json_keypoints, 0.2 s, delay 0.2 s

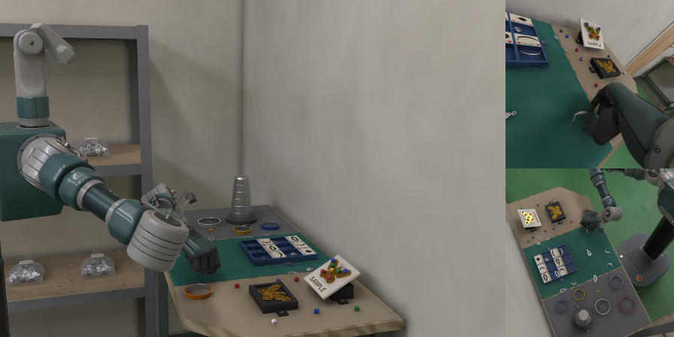R 403 -240 10, 13 3 -99, 48 -88 4, 0, tips 17 38 106, 19 52 108, 6 44 69, -10 41 61, -22 40 55. Base. Camera -128 -1411 573, 48 85 -22, 87 -49 1
{"arm": {"points": [386.7, -243.5, 129.2, 397.9, -231.7, 9.9, 407.5, -249.2, 10.8], "thumb": [17.5, 37.7, 106.0], "index": [19.0, 52.1, 107.9], "middle": [6.3, 43.7, 68.9], "ring": [-9.7, 40.9, 61.2], "little": [-21.5, 39.9, 55.4]}, "base": [0.0, 0.0, 0.000]}

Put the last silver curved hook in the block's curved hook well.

{"arm": {"points": [379.8, -234.2, 146.0, 407.1, -230.7, 28.7, 416.3, -248.1, 32.1], "thumb": [17.6, 38.8, 105.4], "index": [19.1, 51.0, 107.6], "middle": [6.2, 43.6, 68.8], "ring": [-9.8, 40.6, 61.5], "little": [-20.8, 39.5, 55.7]}, "base": [0.0, 0.0, -0.001]}
